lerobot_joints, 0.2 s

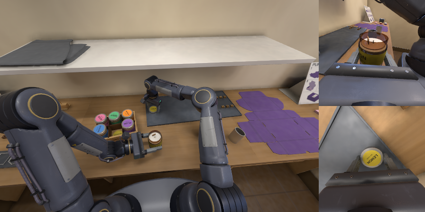R joints -1 66 39 58 -56 80 -99, 604 -42 23, 0 0 -100, 64 77 0, 67. L joints -10 37 -9 140 100 67 2, 318 -36 104, 15 -98 -14, -99 -16 0, 66. Torso joints 421. Base. Head -8 46. Camera 53 -10 635, 68 -9 -73, -13 -99 0
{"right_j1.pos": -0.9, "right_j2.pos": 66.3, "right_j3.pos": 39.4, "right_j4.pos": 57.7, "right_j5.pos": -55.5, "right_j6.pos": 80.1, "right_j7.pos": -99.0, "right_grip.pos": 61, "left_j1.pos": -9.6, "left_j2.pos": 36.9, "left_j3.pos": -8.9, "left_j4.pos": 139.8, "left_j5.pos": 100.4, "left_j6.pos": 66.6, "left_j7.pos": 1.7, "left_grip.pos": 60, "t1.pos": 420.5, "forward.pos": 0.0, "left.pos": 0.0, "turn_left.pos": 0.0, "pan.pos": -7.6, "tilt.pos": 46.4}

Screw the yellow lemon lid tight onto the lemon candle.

{"right_j1.pos": -0.9, "right_j2.pos": 66.3, "right_j3.pos": 39.4, "right_j4.pos": 57.7, "right_j5.pos": -55.5, "right_j6.pos": 80.2, "right_j7.pos": -99.0, "right_grip.pos": 52, "left_j1.pos": -9.6, "left_j2.pos": 36.8, "left_j3.pos": -8.9, "left_j4.pos": 139.8, "left_j5.pos": 100.4, "left_j6.pos": 66.6, "left_j7.pos": 1.7, "left_grip.pos": 50, "t1.pos": 420.6, "forward.pos": -0.2, "left.pos": -0.1, "turn_left.pos": 0.0, "pan.pos": -7.5, "tilt.pos": 46.4}
